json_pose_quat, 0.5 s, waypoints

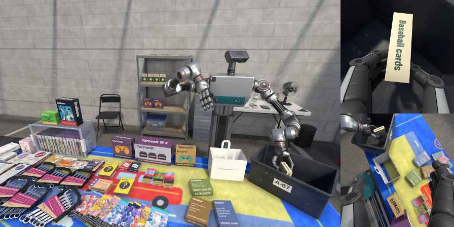R 627 -188 1251, 22 55 -81, 93 -37 0, 126, tips 0 -76 145, 23 74 147, 0 74 147, -23 74 147. L 630 287 836, 64 0 -77, 0 -100 0, 23, tips 0 21 145, 23 -19 146, 0 -20 147, -23 -20 147. Base. Camera 1578 -275 1525, -92 -16 -35, -17 98 1
{"right": {"position": [0.627, -0.188, 1.251], "rotation": [0.174, -0.787, -0.534, -0.257], "gripper": 0.126, "thumb": [0.000, -0.076, 0.145], "index": [0.023, 0.074, 0.147], "middle": [0.000, 0.074, 0.147], "ring": [-0.023, 0.074, 0.147]}, "left": {"position": [0.630, 0.287, 0.836], "rotation": [0.001, -0.940, 0.001, -0.342], "gripper": 0.023, "thumb": [0.000, 0.021, 0.145], "index": [0.023, -0.019, 0.146], "middle": [0.000, -0.020, 0.147], "ring": [-0.023, -0.020, 0.147]}, "base": [0.000, 0.000, 0.000]}

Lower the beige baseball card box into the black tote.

{"right": {"position": [0.626, -0.188, 1.251], "rotation": [0.175, -0.787, -0.534, -0.255], "thumb": [0.000, -0.075, 0.145]}, "left": {"position": [0.630, 0.287, 0.828], "rotation": [0.001, -0.939, 0.001, -0.343], "gripper": 0.008, "thumb": [0.000, 0.010, 0.141], "index": [0.023, -0.012, 0.144], "middle": [0.000, -0.013, 0.144], "ring": [-0.023, -0.013, 0.145]}}
